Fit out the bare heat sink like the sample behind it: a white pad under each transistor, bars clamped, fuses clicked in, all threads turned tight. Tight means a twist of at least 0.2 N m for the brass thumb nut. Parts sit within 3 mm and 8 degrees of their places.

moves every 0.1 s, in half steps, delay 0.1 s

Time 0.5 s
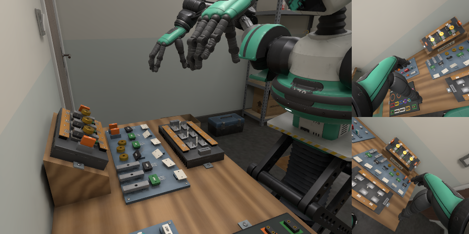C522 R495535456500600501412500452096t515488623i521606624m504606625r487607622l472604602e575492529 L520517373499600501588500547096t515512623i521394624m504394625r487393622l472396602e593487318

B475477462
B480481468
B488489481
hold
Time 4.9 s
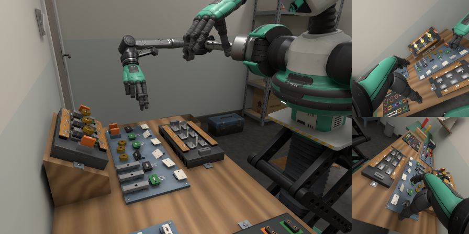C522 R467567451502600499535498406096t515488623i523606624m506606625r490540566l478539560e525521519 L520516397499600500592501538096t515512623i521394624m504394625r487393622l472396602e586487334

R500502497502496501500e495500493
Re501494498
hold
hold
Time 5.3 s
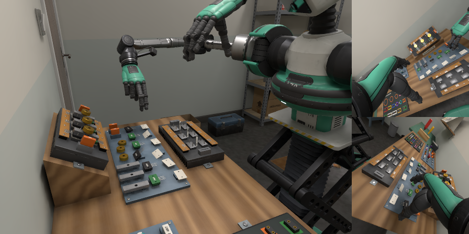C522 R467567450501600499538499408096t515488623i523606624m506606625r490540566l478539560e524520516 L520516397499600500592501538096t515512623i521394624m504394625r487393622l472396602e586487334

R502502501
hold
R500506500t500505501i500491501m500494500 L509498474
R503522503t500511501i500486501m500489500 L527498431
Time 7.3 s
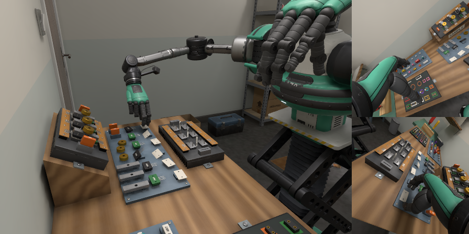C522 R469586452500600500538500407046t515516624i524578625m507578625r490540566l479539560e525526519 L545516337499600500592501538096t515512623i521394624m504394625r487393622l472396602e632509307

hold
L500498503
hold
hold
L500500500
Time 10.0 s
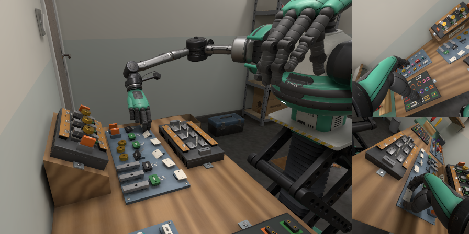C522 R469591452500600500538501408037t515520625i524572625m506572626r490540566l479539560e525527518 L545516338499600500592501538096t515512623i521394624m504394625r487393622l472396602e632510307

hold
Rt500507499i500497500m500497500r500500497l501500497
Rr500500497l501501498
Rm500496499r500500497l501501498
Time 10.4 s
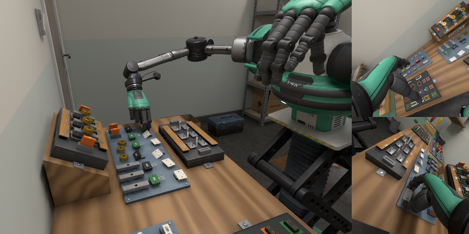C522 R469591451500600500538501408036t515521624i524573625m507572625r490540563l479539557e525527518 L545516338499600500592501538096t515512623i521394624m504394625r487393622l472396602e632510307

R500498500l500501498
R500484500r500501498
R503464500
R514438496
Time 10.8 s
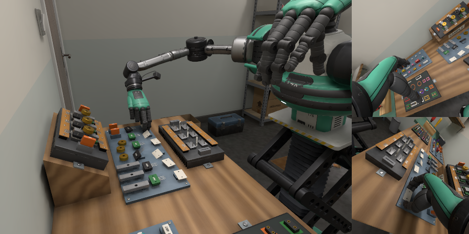C522 R469590451500600500538501408036t515521624i524572626m507571625r490540560l479540554e525527518 L545516338499600500592501538096t515512623i521394624m504394625r487393622l472396602e632510307

R531422492
R565440482498498499500e526478538
R594470472e534484544 Le504496501
R610492469
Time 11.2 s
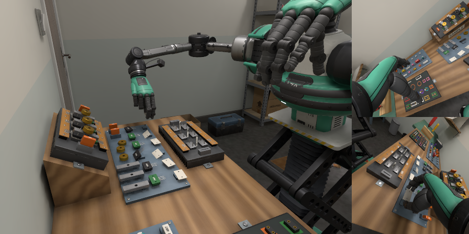C522 R476577450499600500538500408036t515521624i524572626m507571625r490541560l479540554e528523523 L545516337499600500592501538096t515512623i521394624m504394625r487393622l472396602e632510307

R611496471500498500500
R604502473
R590502474500496497500
R566514480
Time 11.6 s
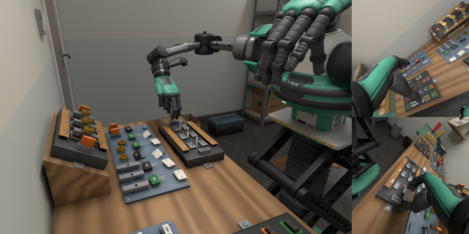C522 R498577444499600500539501408036t515521624i524572626m507571625r490541560l479540554e535522532 L545516338499600500592501538096t515512623i521394624m504394625r487393622l472396602e632509308

R542526488
R519526496
R506520500
R500510500
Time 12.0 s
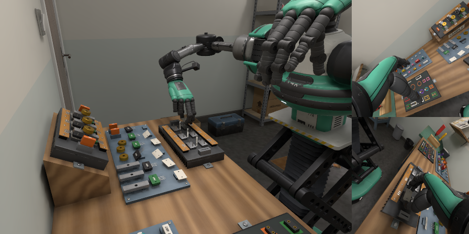C522 R508581441500600500541500409036t515521624i524572626m507571625r490541560l479540554e537524534 L545516337499600500592501538096t515512623i521394624m504394625r487393622l472396602e632509308

R500504500
hold
hold
Rt501506499r500501499l500500499
hold
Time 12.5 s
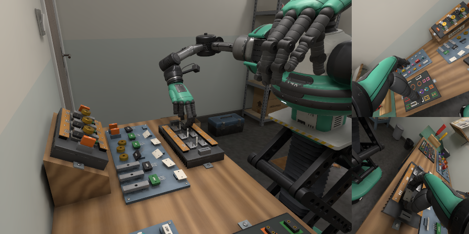C522 R508582441500600500541500409036t515521624i524572626m507571625r490541560l479540554e537524534 L545516338499600500592501538096t515512623i521394624m504394625r487393622l472396602e632509308

hold
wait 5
R497498500
R494498500
R496500499
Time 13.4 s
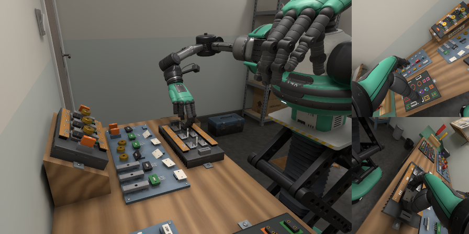C522 R508582441500600500541500409036t515521624i524572626m507571625r490542559l478540553e537524534 L545516338499600500592501538096t515512623i521394624m504394625r487393622l472396602e632509308

R498504499
R501506498
R501506498
R500508500
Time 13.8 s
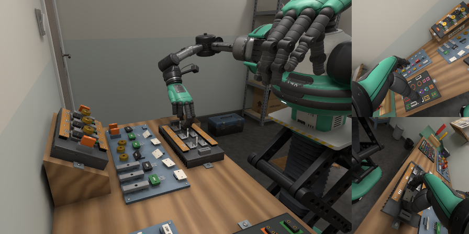C522 R508583441500600500541500409036t515521624i524572626m507571625r490542559l478540553e537524533 L545516338499600500592501538096t515512623i521394624m504394625r487393622l472396602e632509308

R500510500
R500512500
R500510500
R500508500
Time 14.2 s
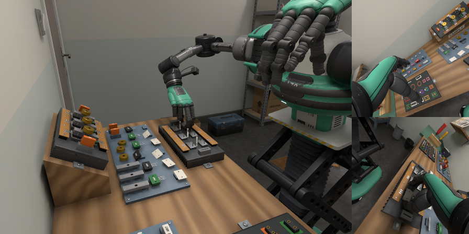C522 R508585440500600500541500409036t515521624i524572626m507571625r490542559l478540553e536525533 L545516338499600500592501538096t515512623i521394624m504394625r487393622l472396602e632509308

Rt500505499m500498499
R500502500t500502500i500499500m500499500
Rt500499500i500501500m500501500
Rt500499500i500502500m500501500
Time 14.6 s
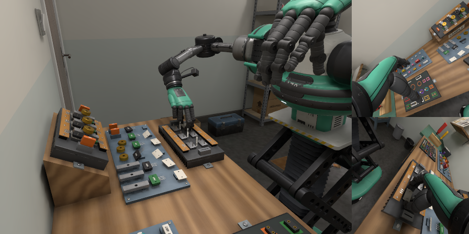C522 R508586440500600500541500409036t515521624i524572626m507572625r490542559l478540553e536525533 L545516338499600500592501538096t515512623i521394624m504394625r487393622l472396602e632509308

Rt500498500i500502500m500502500
Rt500497500i500503500m500503500
Rt500496500i500505500m500505500r500500501l500500501
Ri500504500r500500502l500500502
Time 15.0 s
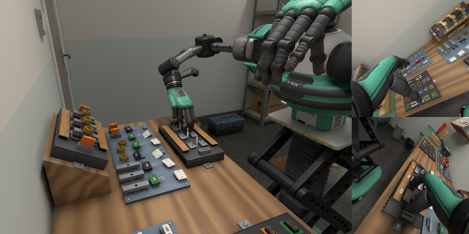C522 R508586440500600500541500409041t515519625i524574626m507574625r490542559l478540553e536525533 L545516338499600500592501538096t515512623i521394624m504394625r487393622l472396602e632509308

Ri500502500l500500503
Rr500500502l500500503
Rr500500502
Rl500500502
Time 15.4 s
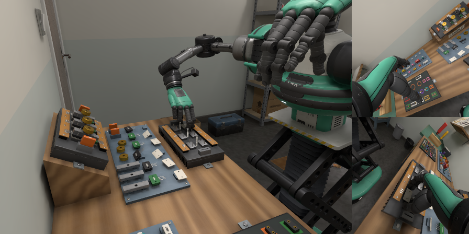C522 R508586440500600500541500409047t515516625i524578626m507578625r490542562l478540557e536525533 L545516338499600500592501538096t515512623i521394624m504394625r487393622l472396602e632509308

Rr500500502
hold
Rr500500502
R500496500l501499501
R500482500r500499501
R497464497r500499501e500486500
R474454481500498500500e480480478
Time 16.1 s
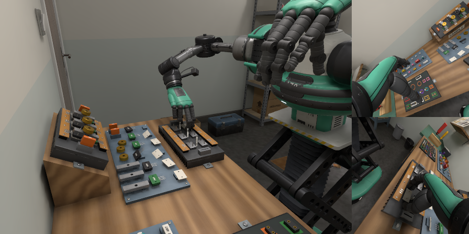C522 R508585440500600500541500409048t515515625i524578626m507578625r490541565l479540559e536525533 L545516338499600500592501538096t515512623i521394624m504394625r487393622l472396602e632509308

R445454459500494500500r500499501l500500501e456478450
R420472440500492500500
R408492433500492500500
R411512435500494500500
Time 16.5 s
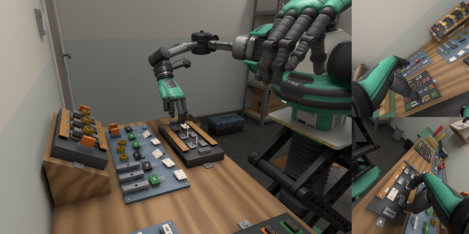C522 R498576433500600500544500410048t515515625i524578626m507578625r490540566l479539560e529521524 L545516338499600500592501538096t515512623i521394624m504394625r487393622l472396602e632509308

R426524445500494503500
R455538467
R480548486e488514471
R494544498
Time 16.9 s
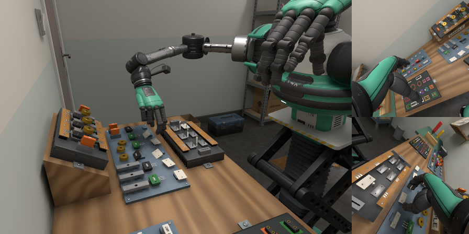C522 R483581421500600500548500412048t515515625i524578626m507578625r490540566l479539560e519524507 L545516337499600500592501538096t515512623i521394624m504394625r487393622l472396602e632509308

R500528500
R500514500
hold
hold
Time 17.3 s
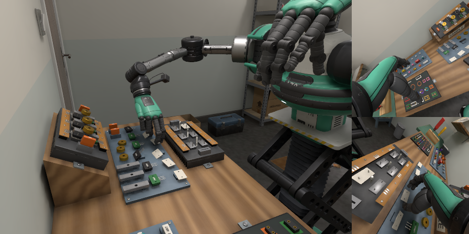C522 R482588421500600500547500412048t515515625i524578626m507578625r490540566l479539560e519526505 L545516338499600500592501538096t515512623i521394624m504394625r487393622l472396602e632509308

hold
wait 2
R502504501
R503510500
R503516500
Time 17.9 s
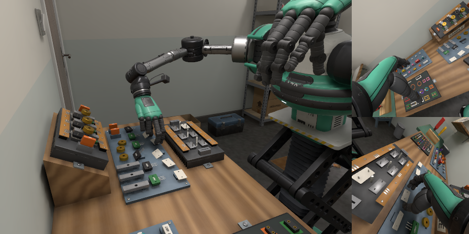C522 R482588421500600500547500412048t515515625i524578626m507578625r490540566l479539560e519526505 L545516338499600500592501538096t515512623i521394624m504394625r487393622l472396602e632509308

R500516500
R500512500
R500508500t500503500i500496500m500497500
Rt500505500i500494500m500495500
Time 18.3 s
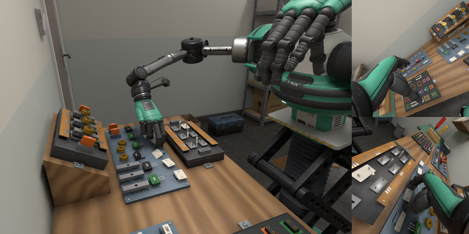C522 R482591421500600500547500412047t515516625i524578626m507578625r490540566l479539560e519527505 L545516338499600500592501538096t515512623i521394624m504394625r487393622l472396602e632509308

Rt500505500i500494500m500495500
Rt500505500i500495500m500495500
Rt500505500
Rt500501500m500499500
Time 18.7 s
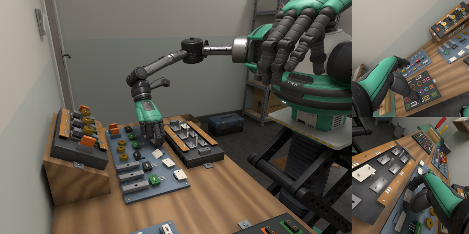C522 R482591421499600500547500412038t515519625i524571626m507572625r490540566l479539560e519527505 L545516338499600500592501538096t515512623i521394624m504394625r487393622l472396602e632509308

Rt500506499i499497499m499498499r500500499l500500498
Rr500500497
Rt500508499i500496499m500497499l501500497
Rt500507499r500500497
Rr500500497l501501498
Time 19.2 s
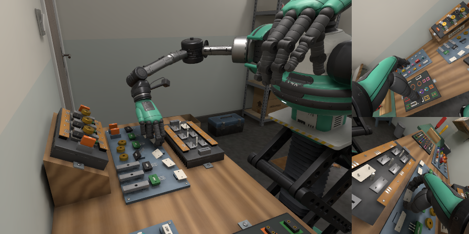C522 R482591421499600500547501412036t515520625i523570625m506571625r490540564l479539558e519527505 L545516338499600500592501538096t515512623i521394624m504394625r487393622l472396602e632509308

Rl500500498
Rr500501498l500500498
R500496500
R500480500
R503458503t501507499r499501499l500501499
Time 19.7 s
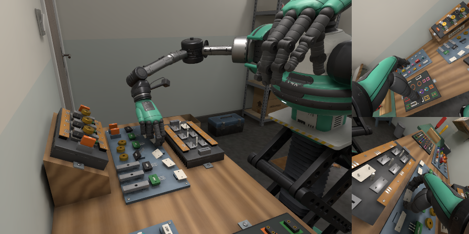C522 R482591421500600500547501412036t515520625i524570625m507571625r491541560l479540555e519527505 L545516338499600500592501538096t515512623i521394624m504394625r487393622l472396602e632509308

R518432515498504499500e511468530
R537420534498508499500
R559444555500514500500
R572478566500516500500
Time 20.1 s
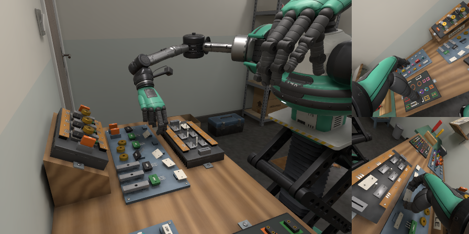C522 R486579424500600500545500411036t515520625i524570625m507571625r490541559l478541554e522522512 L545516337499600500592501538096t515512623i521394624m504394625r487393622l472396602e632509308

R564508557501514498500
R545522540501510498500
R522528521501506498500
R508524506
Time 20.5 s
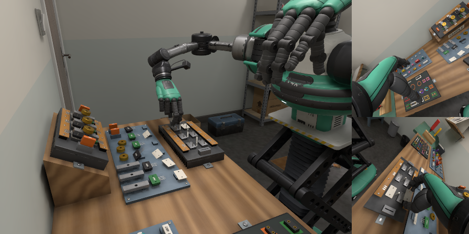C522 R498579436499600500536500407036t515520625i524570625m507571625r490541559l478541554e531523528 L545516338499600500592501538096t515512623i521394624m504394625r487393622l472396602e632509308

R500514500
R500504500
hold
hold
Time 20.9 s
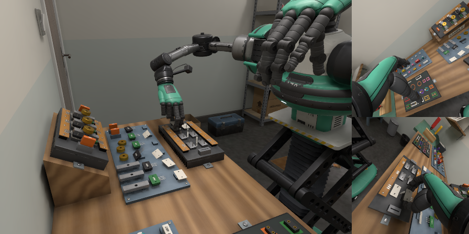C522 R499582437499600500535500406036t515520625i524570625m507571625r490541559l478541554e532524529 L545516337499600500592501538096t515512623i521394624m504394625r487393622l472396602e632509307

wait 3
R500502500
R500504497
R500506497
R498506499
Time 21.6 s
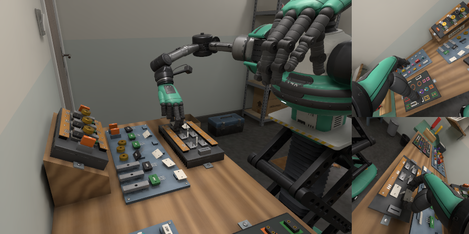C522 R499582437499600500535500406036t515520625i524570625m507571625r490541559l478541554e532524529 L545516338499600500592501538096t515512623i521394624m504394625r487393622l472396602e632509308

R500508500
R500510500
R500512500
R500510500
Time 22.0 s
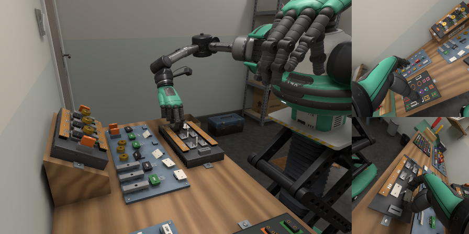C522 R499585436500600500535500406036t515520625i524570625m507571625r490541559l478541554e532524528 L545516338499600500592501538096t515512623i521394624m504394625r487393622l472396602e632509308

R500508500
Rt501505500i499497500m500498500
R500502500t500502500i500499500m500499500
Rt500499500i500501500m500501500e500492500
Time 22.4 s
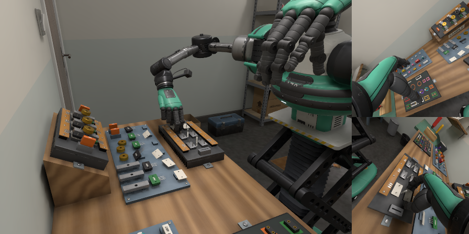C522 R499586436500600500535500406036t515520625i524570626m507571625r490541559l478541554e532525528 L545516338499600500592501538096t515512623i521394624m504394625r487393622l472396602e632509308

Rt500499500
Rt500498500i500502500m500502500
Rt500498500i500503500m500503500
Rt500496500i500506500m500505500r500500501l500500501
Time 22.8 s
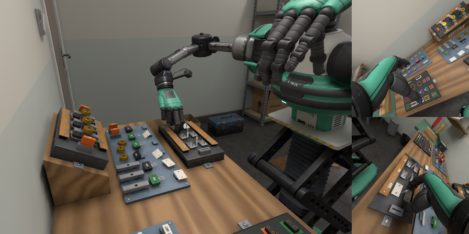C522 R499586436499600500535501406039t515518625i524572626m507573625r490541559l478541554e532524528 L545516338499600500592501538096t515512623i521394624m504394625r487393622l472396602e632509308

Rt500498500r500500502l500500502
Rl500500503
Rr500500502l500500502
Rr500500502l500500502
Rr500500502
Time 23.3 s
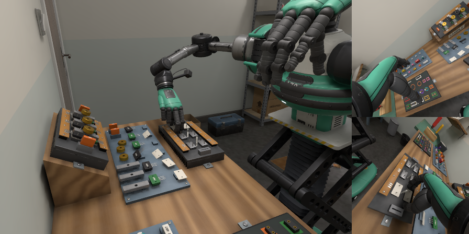C522 R499586436499600500535500406047t515516625i524578626m507577625r490541562l478541557e532524528 L545516338499600500592501538096t515512623i521394624m504394625r487393622l472396602e632509307

Rr500500502
Rr500500502l501500501
hold
R502496501l500499501
R502480501r500499501l500499501
R500462494
R495454462500494500500r500499501
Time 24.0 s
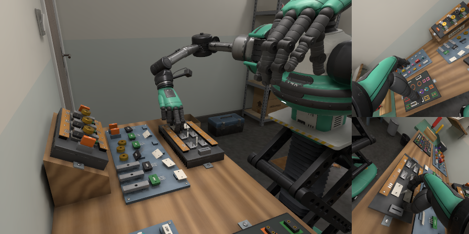C522 R499583436499600500534500406047t515516625i524578626m507577625r490541565l478540559e532523528 L545516338499600500592501538096t515512623i521394624m504394625r487393622l472396602e632509308

R492458425500490500500
R490474394500486500500e444486414
R488490380500484500500e443488394
R487498376500482500500e449496381
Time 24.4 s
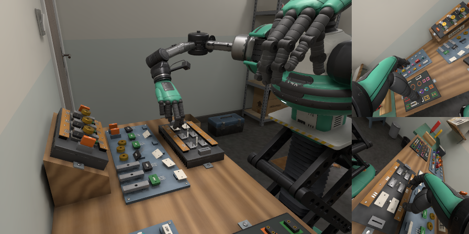C522 R497577423500600500540500408047t515516625i524578626m507577625r490540566l478539559e524521517 L545516338499600500592501538096t515512623i521394624m504394625r487393622l472396602e632509308

R487500376499482502500e460502377
R489510386499484502500e471508379
R492524401499488502500e482514391
R493538437499492502500
